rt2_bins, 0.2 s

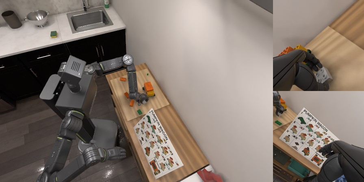R 360 -339 1152, 0 0 -100, 91 42 0, 81, tips 13 -10 103, 18 89 104, 3 90 105, -11 90 102, -24 88 86. L 510 193 854, 3 2 -100, -82 -57 -3, 37, tips 13 -15 105, 20 -64 105, 5 -64 105, -9 -33 55, -18 -33 50. Base. Camera 480 -497 2068, -4 55 -83, 99 10 2

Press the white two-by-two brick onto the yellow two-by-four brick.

0 128 128 128 128 128 128 0 128 128 128 128 128 128 128 128 128 128 128 128 128 128 128 128 128 127 128 128 128 162 128 126 128 128 130 128 128 131 128 128 128 128 128 128 128 128 128 128
